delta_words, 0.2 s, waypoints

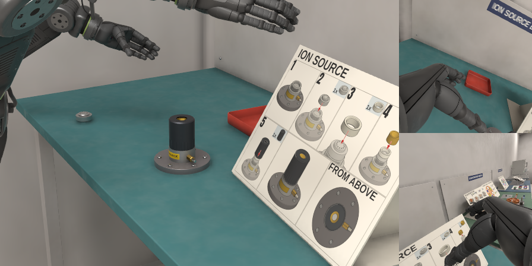R 104 192 976, 66 59 46, 69 -23 -69, 81, tips 13 -10 103, 18 89 104, 3 90 105, -11 90 102, -24 88 86. L -134 368 1460, 69 48 -54, -55 -13 -82, 81, tips 13 10 103, 18 -89 104, 3 -89 105, -11 -90 102, -24 -88 86. Base. Camera 575, 0 37 93, 100 0 0

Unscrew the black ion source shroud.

R left 7 up 4 tipaway 0 L left 5 up 2 tipaway 0 B511491494
